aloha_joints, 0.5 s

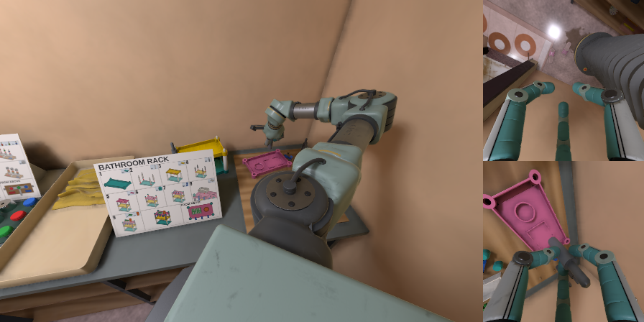R joints 80 115 -99 99 -137 67 -102, 194 -775 186, 14 -48 -87, -20 -87 45, 18, tips 0 -15 146, 16 9 146, -15 8 146. L joints 110 73 -81 136 -114 132 -72, 299 324 361, 0 0 -100, 0 -100 0, 34, tips 0 25 146, 21 -12 147, -21 -12 147. Torso joints 490. Base. Head -67 43. Camera 55 -78 681, 29 -68 -68, -92 -39 0
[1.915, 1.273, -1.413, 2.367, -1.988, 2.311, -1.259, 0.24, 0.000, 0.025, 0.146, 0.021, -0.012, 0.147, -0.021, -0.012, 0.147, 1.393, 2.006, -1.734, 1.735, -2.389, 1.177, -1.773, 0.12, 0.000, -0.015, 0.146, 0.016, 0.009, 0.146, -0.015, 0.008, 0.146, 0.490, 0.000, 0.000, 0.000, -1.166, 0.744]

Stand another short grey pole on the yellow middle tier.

[1.916, 1.274, -1.412, 2.368, -1.987, 2.311, -1.259, 0.24, 0.000, 0.025, 0.147, 0.022, -0.012, 0.147, -0.022, -0.012, 0.147, 1.342, 1.778, -1.499, 1.651, -2.373, 1.328, -1.986, 0.02, 0.000, -0.003, 0.140, 0.001, 0.001, 0.138, 0.001, -0.001, 0.137, 0.489, 0.000, 0.000, 0.000, -1.165, 0.745]
